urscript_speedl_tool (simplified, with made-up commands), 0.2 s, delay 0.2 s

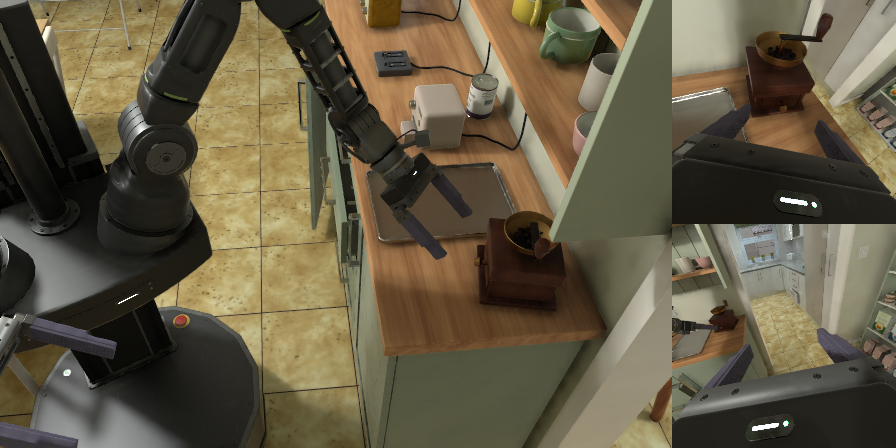R -281 620 308, 93 34 -9, -7 -6 -100, 110. L 214 806 723, 67 62 -41, -51 -1 -86, 110. Camera 1692, 0 74 68, 100 0 0

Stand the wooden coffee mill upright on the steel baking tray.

right: speedl(in_tool([0.000, 0.000, 0.000, 0.00, 0.00, 0.00]), a=5)
right: rq_move(0)
left: speedl(in_tool([0.046, -0.041, 0.020, -0.10, 0.65, 0.09]), a=5)
left: rq_move(0)
